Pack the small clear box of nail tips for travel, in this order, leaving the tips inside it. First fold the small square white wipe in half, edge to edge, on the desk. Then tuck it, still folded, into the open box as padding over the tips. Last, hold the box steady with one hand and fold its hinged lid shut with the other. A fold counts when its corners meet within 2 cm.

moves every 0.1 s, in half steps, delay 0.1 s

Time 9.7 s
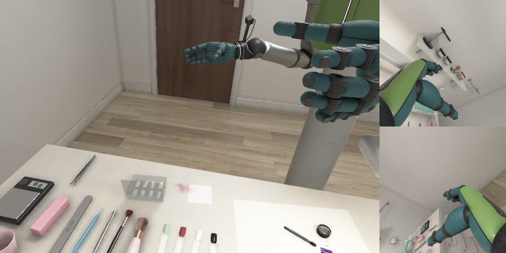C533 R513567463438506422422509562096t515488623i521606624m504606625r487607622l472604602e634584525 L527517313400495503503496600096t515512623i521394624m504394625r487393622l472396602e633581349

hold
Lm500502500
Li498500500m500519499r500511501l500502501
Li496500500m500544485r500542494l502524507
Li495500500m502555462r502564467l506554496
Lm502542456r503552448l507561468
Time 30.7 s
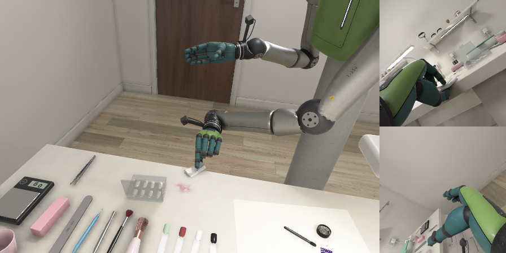C533 R513567463438506422422509562096t515488623i521606624m504606625r487607622l472604602e634584525 L512623389481557420514582555006t515468624i515439625m507456573r490460565l479461559e587583394

Lt500501501i500499501
Lt500499500i500502500
Lt500494498i501506498m500500498r500500497l501499498
Lt500498499i500502499m500499500r500500499l501500500
Lt500496499i500504499m500499498r500500498l500500499
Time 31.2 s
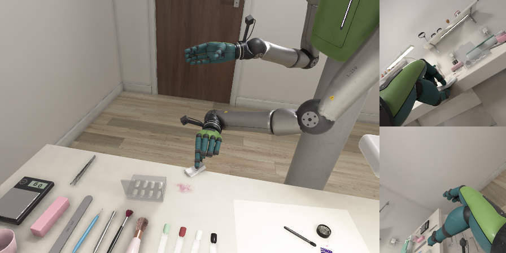C533 R513567463438506422422509562096t515488623i521606624m504606625r487607622l472604602e634584525 L512623389481557420514582555003t515467624i516441625m507457574r490460566l479461559e586583394

Lt500499501i500500501m500500501r500500502l500500501
Lt500499500i500501500r500500501
Lt500497499i500502499m500500498r500500498l500499498
Lt500501500i500498500m500500501r500500501l500500501
Lt500498500i500502500m499500500r500500499l501500500
Lt500498500i500502500m500500498r500499498l501500498
Lm500500497r500500497
Lt500502501i500498501m500500501r500500502l500500501
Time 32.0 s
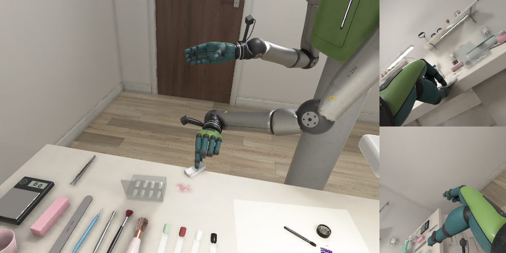C533 R513567463438506422422509562096t515488623i521606624m504606625r487607622l472604602e634584525 L512623389481557420514582555000t515462623i516445624m506456572r490459563l479460557e586583394

Lt500500501i500499500r500500503
Lt500498499i500502499m500500499r500499500l499500500
Lt500496499m500500497r500500497l500500497
Lt500500501i500498501m500500501r500500501l500500501
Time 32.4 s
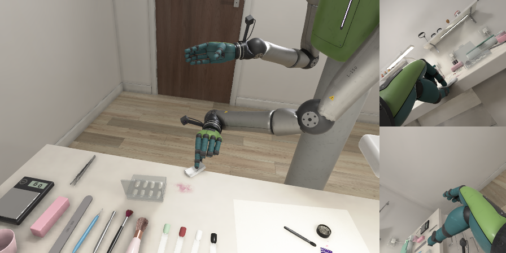C533 R513567463438506422422509562096t515488623i521606624m504606625r487607622l472604602e634584525 L512623389481557420514582555000t515461623i516446624m506456572r490459564l478461558e586583394

Lt500499501i500499502
Lt500498501i500500502
Lt500496500i500504500
Lt500495500i501506499
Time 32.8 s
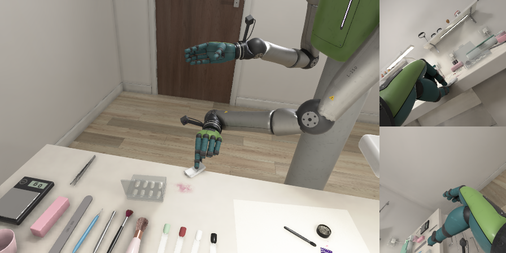C533 R513567463438506422422509562096t515488623i521606624m504606625r487607622l472604602e634584525 L512623389481557420514582555000t515460625i516444626m506457574r490459566l478461560e586583394

Lt500494500i501506499
Lt500497500i501506499
Lt500499499i501508498
Lt500494498
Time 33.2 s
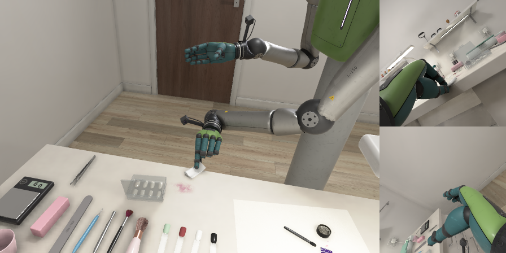C533 R513567463438506422422509562096t515488623i521606624m504606625r487607622l472604602e634584525 L512623389481557420514582555000t515459626i516445626m506457574r490459566l478461560e586583394

Lt500490497i501509497m500500497r500500497l500500498
Ll501500497
Lm500500497
Lm500500497r500500497l501499498
